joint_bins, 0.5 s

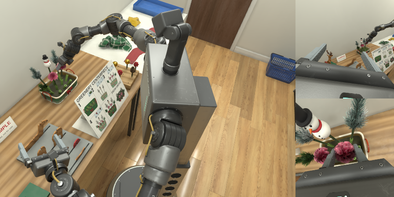R joints 70 59 -90 76 -45 -19 -53, 620 -544 185, 46 -12 -88, -43 -90 -10, 53. L joints 22 47 8 127 -56 5 -121, 513 246 513, 57 -82 -7, -79 -53 -30, 110. Torso joints 927. Base. Camera 262 736 1295, -13 -68 -72, -99 5 14

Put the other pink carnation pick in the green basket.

124 125 127 124 133 128 126 113 128 128 128 128 128 128 128 255 128 128 128 128
